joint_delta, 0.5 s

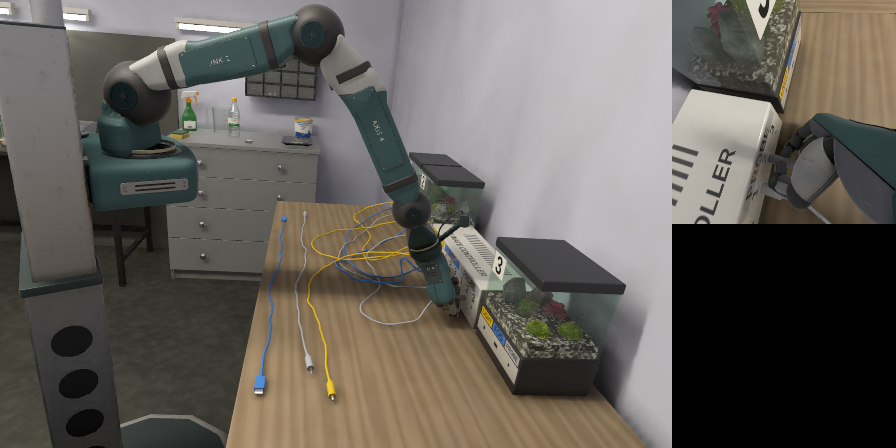R joints 36 63 88 3 110, 598 -363 30, 77 14 -63, -43 -61 -66, 0, tips 19 35 106, 18 56 109, 6 45 62. Torso joints 718. Base. Camera -91 -897 491, 53 77 -35, 84 -54 8

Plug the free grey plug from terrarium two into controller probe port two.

R499508477516501500t504523484i505478482m500500500 B500500500
